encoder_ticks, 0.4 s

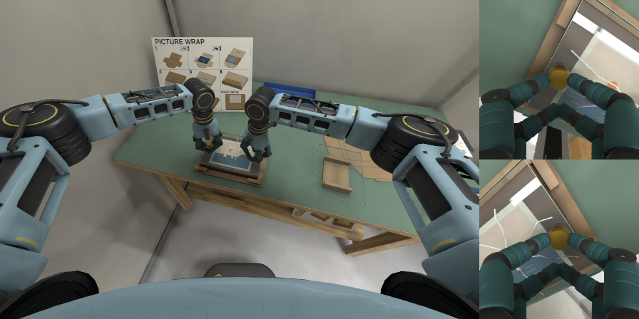R joints 79 21 -91 84 81 -84 -158, 497 -52 67, 0 1 -100, -75 -66 0, 16, tips 19 -16 129, 19 16 130, -19 4 126, -19 -5 126. L joints 86 25 -99 77 89 -79 156, 537 110 66, -1 0 -100, 24 -97 0, 16, tips 19 15 130, 19 -17 130, -19 -5 126, -19 5 126. Torso joints 766. Base. Head 0 55. Camera 128 -1 575, 57 0 -82, 0 -100 0
2951,2292,1014,3003,2966,1094,249,16,19,-16,129,19,16,130,-19,4,126,-19,-5,126,3022,2336,922,2923,3056,1152,3820,16,19,15,130,19,-17,130,-19,-5,126,-19,5,126,766,0,0,2048,2049,2674

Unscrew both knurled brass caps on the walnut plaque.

2947,2285,1021,2993,2959,1089,361,20,19,-19,129,19,20,131,-19,8,126,-19,-8,126,3022,2345,923,2934,3051,1154,3705,20,19,19,130,19,-20,130,-19,-8,126,-19,8,126,766,0,0,2048,2049,2673
